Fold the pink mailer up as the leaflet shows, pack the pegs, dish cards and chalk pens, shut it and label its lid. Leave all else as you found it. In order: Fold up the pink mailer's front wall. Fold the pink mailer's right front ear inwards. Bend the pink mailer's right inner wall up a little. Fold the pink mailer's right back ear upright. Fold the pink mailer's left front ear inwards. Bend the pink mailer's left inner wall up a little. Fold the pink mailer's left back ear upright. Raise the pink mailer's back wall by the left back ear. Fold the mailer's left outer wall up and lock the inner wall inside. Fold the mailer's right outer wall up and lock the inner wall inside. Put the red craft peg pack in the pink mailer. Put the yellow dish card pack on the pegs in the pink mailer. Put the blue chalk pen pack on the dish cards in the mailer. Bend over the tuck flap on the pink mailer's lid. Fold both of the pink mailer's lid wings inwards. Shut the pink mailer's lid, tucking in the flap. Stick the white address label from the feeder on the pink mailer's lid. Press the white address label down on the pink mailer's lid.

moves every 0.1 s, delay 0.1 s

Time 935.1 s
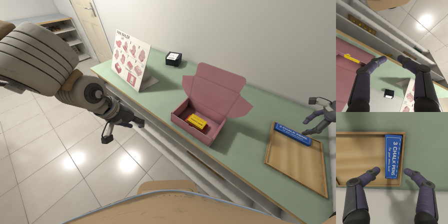C550 R657607320500600500564500577055t500464646i500536646e632523274 L468590313518595525402515512024t500521646i500480647e405506297 E498551

R498498498
hold
R498504499t500499500
R497517500500501500500
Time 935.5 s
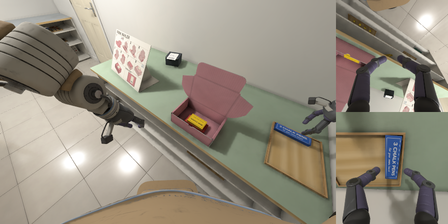C550 R657607320500600500564500577055t500464646i500536646e632523274 L468590313518595525402515512024t500521646i500480647e405506297 E498551

R496525500
R496523500
R497518499e498514504
R497512497e501514501
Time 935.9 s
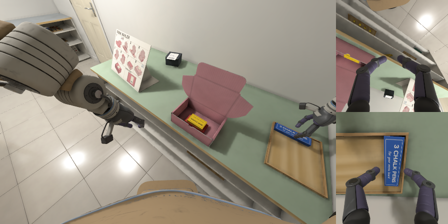C550 R655618321500600500565500576056t500463646i500536646e632529275 L468590313518595525402515512024t500521646i500480647e405506297 E498551

R497507495501501500500
R495503494
R494501493
R493501493
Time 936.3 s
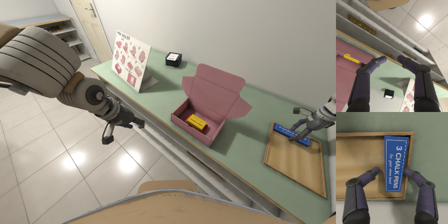C550 R654622319500600500566500576056t500463646i500536646e634532272 L468591313518595525402515512024t500521646i500480647e405507297 E498551

R495502494 L499499499
hold
hold
Rt500505500i500496500
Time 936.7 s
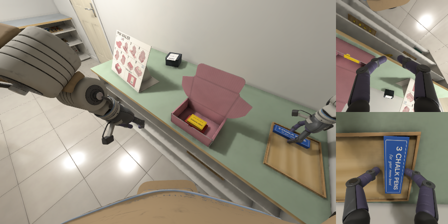C550 R653623318500600500566500576056t500463646i500536646e635533271 L468591313518595525402515512024t500521646i500480647e405507297 E498551

Ri500495500
Rt500505500
Rt500505500i500495500
Rt500505500i500496500
